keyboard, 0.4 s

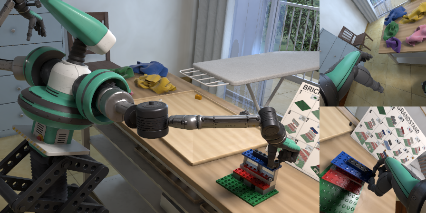R 406 627 1041, 3 100 1, 79 -3 61, 5, tips 17 32 106, 19 60 108, 6 45 63, -10 43 56, -22 42 51. L -571 430 1816, -2 100 -1, -35 -2 -94, 96, tips 15 12 123, 21 -106 124, 4 -106 125, -13 -107 122, -28 -104 102. Base. Camera 719, 2 39 92, 100 -5 0

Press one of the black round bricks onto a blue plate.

R> z8 thumb 0 -5 2 index -1 7 0 middle 0 -1 5 ring 1 -3 3 little 1 -2 5
